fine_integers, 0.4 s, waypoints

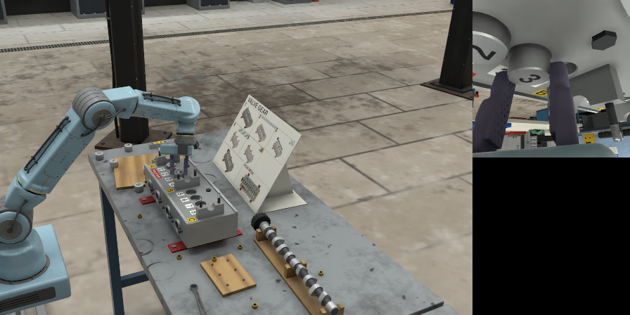R 593 -5 133, -19 -32 -93, 87 -50 0, 32. Base. Camera 71 -1447 922, 40 81 -43, 90 -44 1
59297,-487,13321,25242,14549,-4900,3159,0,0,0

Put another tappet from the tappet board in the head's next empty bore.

59257,-444,12695,25246,14564,-4894,55,1,14,0
